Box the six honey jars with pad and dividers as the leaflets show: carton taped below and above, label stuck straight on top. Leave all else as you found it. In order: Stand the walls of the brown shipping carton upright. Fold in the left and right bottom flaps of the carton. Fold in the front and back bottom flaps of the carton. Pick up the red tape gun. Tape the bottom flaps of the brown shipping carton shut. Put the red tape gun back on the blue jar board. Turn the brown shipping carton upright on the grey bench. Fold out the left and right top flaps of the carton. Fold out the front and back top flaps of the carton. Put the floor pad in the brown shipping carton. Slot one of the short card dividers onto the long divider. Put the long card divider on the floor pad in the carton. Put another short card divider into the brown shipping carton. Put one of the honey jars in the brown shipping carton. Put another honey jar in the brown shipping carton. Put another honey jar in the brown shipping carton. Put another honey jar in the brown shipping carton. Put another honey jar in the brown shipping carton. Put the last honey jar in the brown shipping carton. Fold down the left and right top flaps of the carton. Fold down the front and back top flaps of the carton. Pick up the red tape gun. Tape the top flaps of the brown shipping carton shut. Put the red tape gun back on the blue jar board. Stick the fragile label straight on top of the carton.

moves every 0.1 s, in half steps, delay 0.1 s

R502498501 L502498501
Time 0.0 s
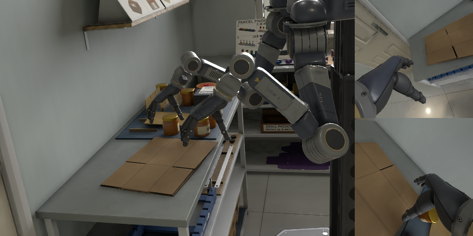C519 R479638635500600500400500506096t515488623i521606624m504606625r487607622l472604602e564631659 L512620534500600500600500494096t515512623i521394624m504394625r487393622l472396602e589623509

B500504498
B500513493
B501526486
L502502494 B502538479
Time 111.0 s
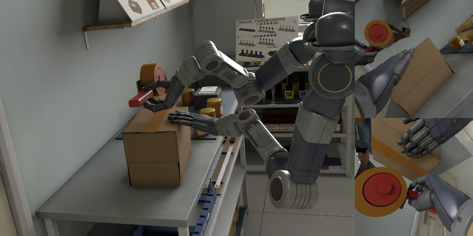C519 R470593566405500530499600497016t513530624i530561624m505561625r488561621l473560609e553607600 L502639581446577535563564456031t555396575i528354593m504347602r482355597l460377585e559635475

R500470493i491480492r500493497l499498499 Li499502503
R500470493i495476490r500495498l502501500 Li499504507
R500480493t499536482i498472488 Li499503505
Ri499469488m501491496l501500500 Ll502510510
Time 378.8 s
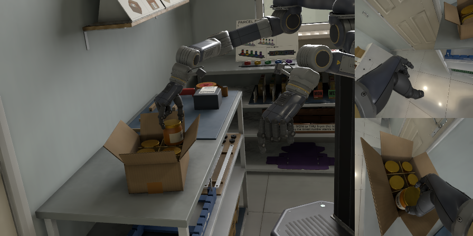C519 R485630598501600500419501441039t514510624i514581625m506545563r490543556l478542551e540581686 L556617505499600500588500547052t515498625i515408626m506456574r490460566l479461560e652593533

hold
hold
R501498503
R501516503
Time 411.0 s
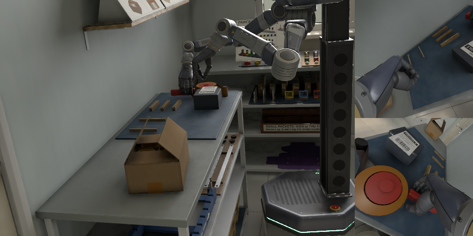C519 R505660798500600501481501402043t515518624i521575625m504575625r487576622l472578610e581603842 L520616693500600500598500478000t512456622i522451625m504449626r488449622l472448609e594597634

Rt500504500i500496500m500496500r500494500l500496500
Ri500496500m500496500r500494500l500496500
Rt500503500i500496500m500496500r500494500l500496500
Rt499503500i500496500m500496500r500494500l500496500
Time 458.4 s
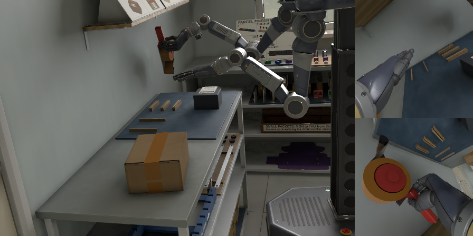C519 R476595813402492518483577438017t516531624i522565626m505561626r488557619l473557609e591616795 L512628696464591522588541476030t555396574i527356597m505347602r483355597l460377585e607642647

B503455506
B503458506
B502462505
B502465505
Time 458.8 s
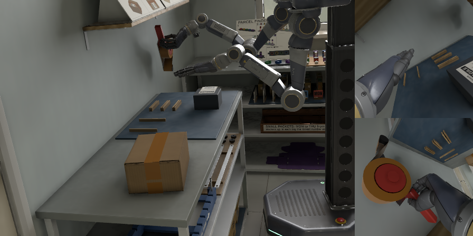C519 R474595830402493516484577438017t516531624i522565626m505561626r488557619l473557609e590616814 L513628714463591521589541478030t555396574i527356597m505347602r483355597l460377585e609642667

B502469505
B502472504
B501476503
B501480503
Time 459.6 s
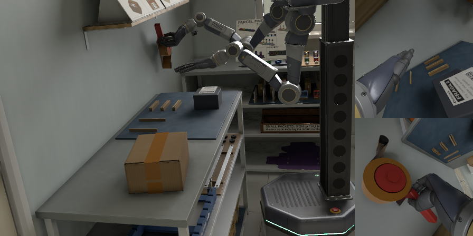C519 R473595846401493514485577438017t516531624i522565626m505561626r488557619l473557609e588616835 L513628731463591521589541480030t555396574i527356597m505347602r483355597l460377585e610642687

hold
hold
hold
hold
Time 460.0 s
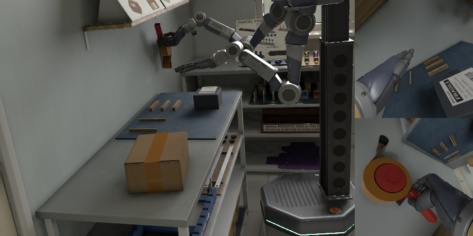C519 R473595846401492514485577438017t516531624i522565626m505561626r488557619l473557609e588616836 L513628731463591521589541480030t555396574i527356597m505347602r483355597l460377585e610642688

hold
hold
hold
hold
B498500498
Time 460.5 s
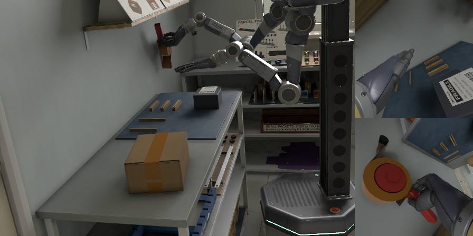C519 R473595847401493514485577438017t516531624i522565626m505561626r488557619l473557609e588616836 L513628731463591521589541480030t555396574i527356597m505347602r483355597l460377585e610642688

B493498492
B488497487
B490498490
hold
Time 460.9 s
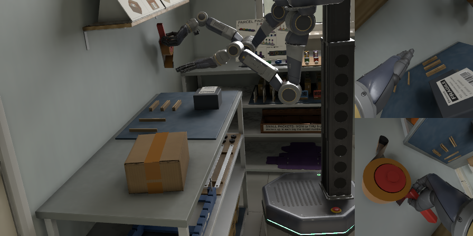C519 R477595851402493516484577438017t516531624i522565626m505561626r488557619l473557609e593616837 L516628734464591522589541478030t555396574i527356597m505347602r483355597l460377585e612642690

hold
hold
hold
hold
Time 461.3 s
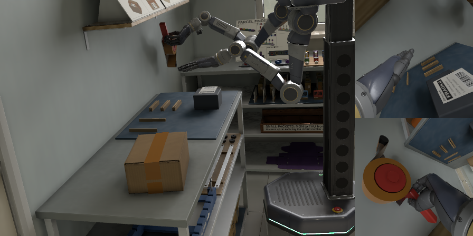C519 R479596852402493517484577438017t516531624i522565626m505561626r488557619l473557609e595615838 L517629735464591522588541477030t555396574i527356597m505347602r483355597l460377585e613642690

hold
Rt499535484r501498500
hold
hold
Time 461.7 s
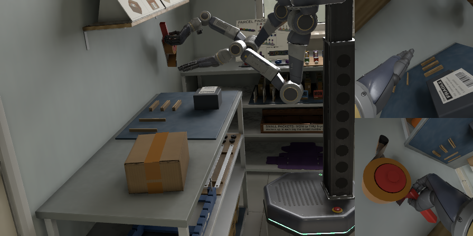C519 R480595852402492517483577438017t516531624i522565626m505561626r489557619l473557609e595616838 L517628735463590522588541477030t555396574i527356597m505347602r483355597l460377585e613642690

R507498490501500498500 L502498489498500499500
R531504458497504493500 L504486455495500489500
R556510422492510490500 L506476417489498480500
R565514401489512488500 L507472398487498477500
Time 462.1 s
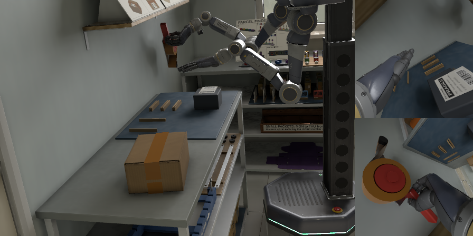C519 R482596849402495518484576437016t516531624i522565626m505561625r489557620l473557609e596618837 L517627731467592520590537477030t555396574i527356597m505347602r483355597l460377585e611642690

R564514399490512486500 L506472395486498474500
R564516403490510486500 L505474397486498474500
R563516405489510485500 L506474400485498475500
R564516406489512485500 L507474401485498475500
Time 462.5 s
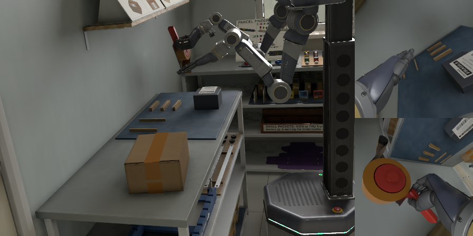C519 R496600828404506527486572432016t516531624i522565626m505561626r489557620l473557609e602627828 L519622708484598510595518475030t555396574i527356597m505347602r483355597l460377585e597637686

R565516404490512486500 L507476405487498477500
R565518401490510486500 L505484440493498485500
R564516403489510485500 L504492481496500495500
R564516406489512485500 L503498499
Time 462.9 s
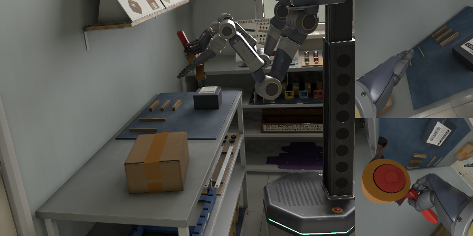C519 R510605807408519534487567427016t516531624i522565626m505561625r489557620l473557609e605632820 L520617690500600501597501476030t555396574i527356597m505347602r483355597l460377585e586631679

R565518409490512486500
R563518408489510485500
R559518410489510485500
R543526430490510483500
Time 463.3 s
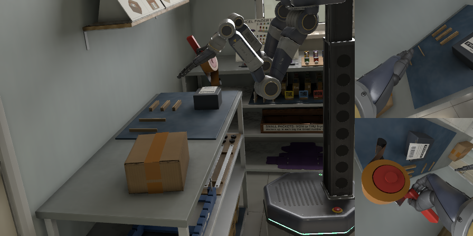C519 R524610786414532539487561422016t516531624i522565626m505561625r489557620l473557609e605635813 L520617690500600500597500475030t555396574i527356597m505347602r483355597l460377585e585630679

R520536456490506483500
R495546487489504480500
R473550511487504477500
R458542527481504470500
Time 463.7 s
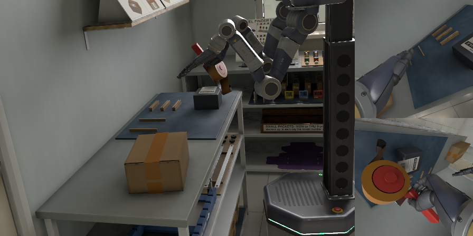C519 R529619776421546541490556417016t516531624i522565626m505560625r489557620l473557609e605635808 L520617689500600500597500475030t555396574i527356597m505347602r483355597l460377585e585630679

R450534531475506466500
R452532535472508464500
R455536537470510465500
R460540538472512466500
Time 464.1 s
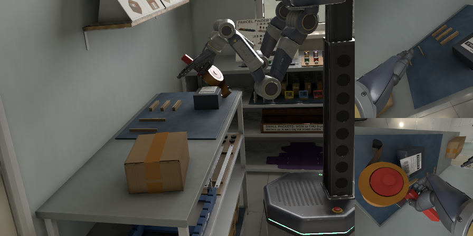C519 R519629782438571533498541409016t514530624i522563626m505560625r489557620l473557609e598631811 L520617690500600500597500475030t555396574i527356597m505347602r483355597l460377585e585630679

R464544538472512466500t502537483m500492496r500497499
R470548537471512468500
R474552535473514469500
R477556530477514467500
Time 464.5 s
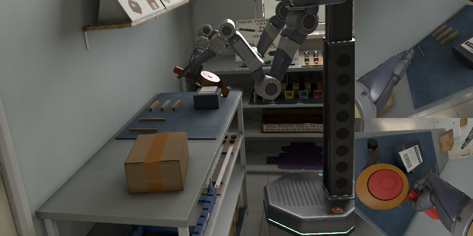C519 R511640790461590519497520402016t513530624i522562625m505560625r489558620l473557609e592627813 L520617690500600500597500475030t555396574i527356597m505347602r483355597l460377585e585630679

R479558527478512465500t505537483
R481562524479512466500
R486560520483510469500
R495534511490506479500t506538483i498475488m499493498r500495498
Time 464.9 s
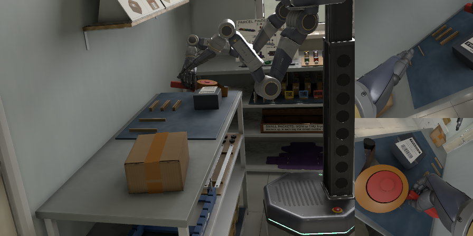C519 R506654796487599504490503401016t512530624i522561625m505560624r489558620l473557609e585621815 L520617690500600500597500475030t555396574i527356597m505347602r483355597l460377585e585630679

R501508503497502493500
hold
Rt507538483i502478491m501492497
hold
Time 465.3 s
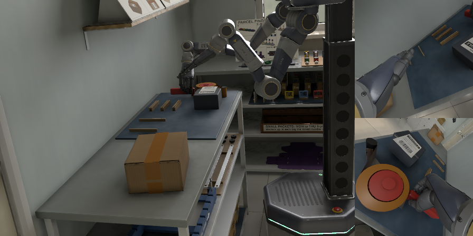C519 R506659797497600499488499401016t512530624i517561625m504560625r489558620l473557609e582617815 L520617690500600500597500475030t555396574i527356597m505347602r483355597l460377585e585630679

Ri504480492
R503500499
Ri503479491 L500500500
Ri501477490
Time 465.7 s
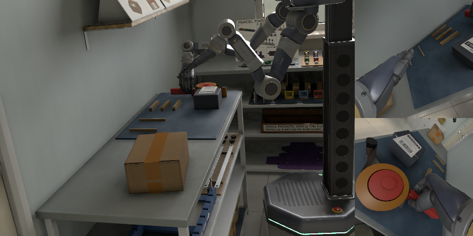C519 R506659797497600500488499401016t513530624i519561625m505560625r489558620l473557609e582617815 L520617690500600500597500475030t555396574i527356597m505347602r483355597l460377585e585630679

R503498502
Rt507538483i503478491
L503498499
R501498498t503520493i502489496m500496498r500497499
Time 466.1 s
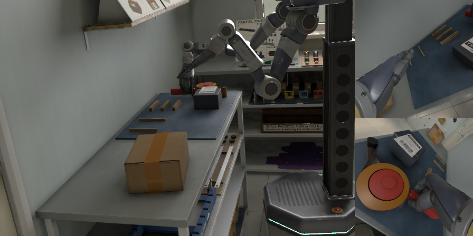C519 R506660797497600500488499401016t513530624i517561625m505560625r489558620l473557609e582617815 L520618690500600500597500475030t555396574i527356597m505347602r483355597l460377585e585630679

Rt499500500i499500500m500499500r500499500
R503498499t499499500i499501500m500501500r500502500l500502500
Rt500498500i499502500m500503500r500503500l500503500
Rt500498500i499503500m500504500r500504500l500505500
Rt501493499i499508500m500508500r500508500l500509500
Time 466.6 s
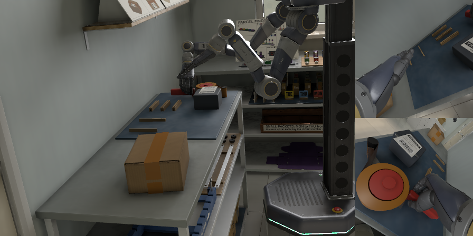C519 R506660797497600500488499401021t513527625i517563625m505562625r489560620l473559609e582617815 L520617690500600500597500475030t555396574i527356597m505347602r483355597l460377585e585630679

Rt501491499i501510500m500510500r500511501l499515501
Rt501494500i501507500r499510501l500512500
Rt501498500i503503500m500504500l500508500
Rr499503500
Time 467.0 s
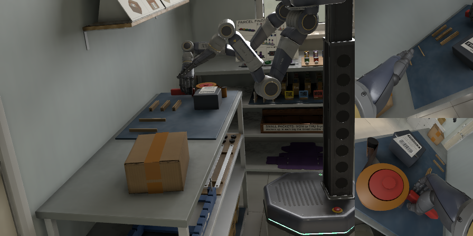C519 R506660797497600500487499401039t514519624i518573625m504572625r488571621l472573610e582617815 L520617690500600500597500475030t555396574i527356597m505347602r483355597l460377585e585630679

R503478499t501500500i503502500m500502500r500503500l500503500
R503440499
R503414499t500498500i501503500m500502500r500502500l500502500
R503408499m500502500
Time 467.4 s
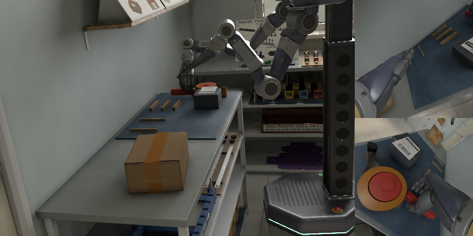C519 R506654797496600500487499401041t515519624i521575625m504575625r488575621l473578609e581616815 L520618690500600500597500475030t555396574i527356597m505347602r483355597l460377585e585630679

R503430499498500499500t500499500i500501500r500501500
R502468501
hold
hold
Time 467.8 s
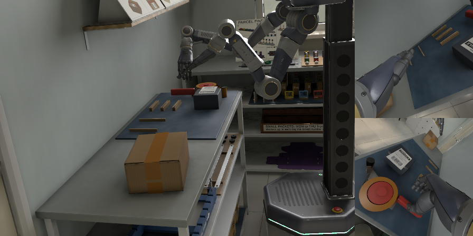C519 R506640797497600499487499401045t515517624i521576625m504577625r488577621l472579609e578613816 L520617690500600500597500475030t555396574i527356597m505347602r483355597l460377585e585630679

R503498499
R515498489491502503500t501503500i500499500m500499500r500499500l500499500
R537498467472504505500t501509499i500496500m500498500
R555496455459504506500t500504500i500498500m500499500r500498500l500498500
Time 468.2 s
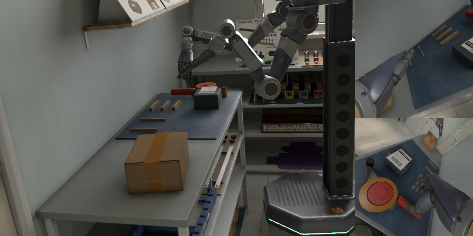C519 R507640796496600496487496401044t515518624i521576625m504577625r488576621l472578609e580614816 L520618690500600500597500475030t555396574i527356597m505347602r483355597l460377585e585630679

R559496453455506506500t501511498i500494499m500496499
R557498452455506506500t500499500i500499500m500499500r500498500l500498500
R557500452456506504500t500505499i500496500m500498500r500498500l500498500
R557500452456506504500t499497501i500501500m499500500r500497500l500497500
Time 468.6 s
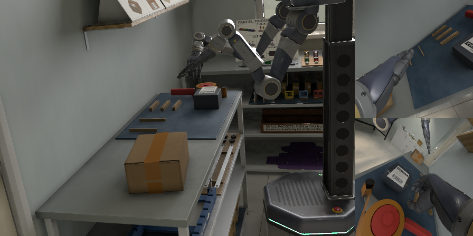C519 R519639784490593465484464408031t516527623i521571625m504573625r488574621l472576609e593628811 L520617690500600500597500475030t555396574i527356597m505347602r483355597l460377585e585630679

R557500449455504506500t500506500i500497500m500498500l500498500
R546500461465504505500t500496501i500501500
R521500483484502501500
hold
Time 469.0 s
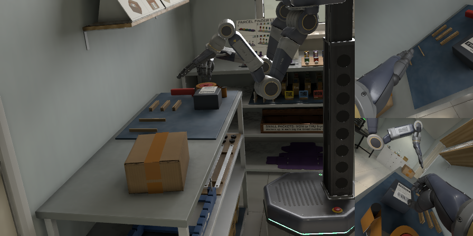C519 R530638773484578439482437424028t515528624i521570625m504572625r488572621l472574609e608637803 L520617690500600500597500475030t555396574i527356597m505347602r483355597l460377585e585630679

hold
hold
R505514493
R506530487
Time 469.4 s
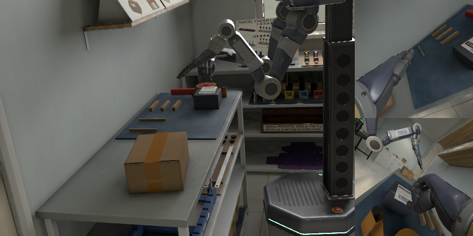C519 R530638773485577438482436425034t515523624i521571625m504572625r488572621l472574609e608638803 L520618690500600500597500475030t555396574i527356597m505347602r483355597l460377585e585630679

R505538486498502499500
R503534485
R500522483
R497510479
